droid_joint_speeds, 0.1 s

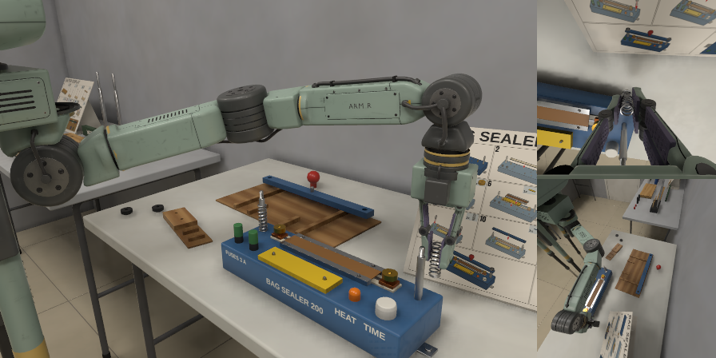R joints 24 101 90 55 -99 -96 88, 630 -524 108, 0 0 -100, 21 -98 0, 17. Torso joints 605. Base. Camera 17 -796 462, 64 69 -33, 73 -69 -4

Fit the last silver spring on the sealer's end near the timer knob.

[0.11, 0.23, -0.22, -0.09, -0.05, -0.32, -0.08, 0.92, 0.001, 0.000, 0.000, 0.00]
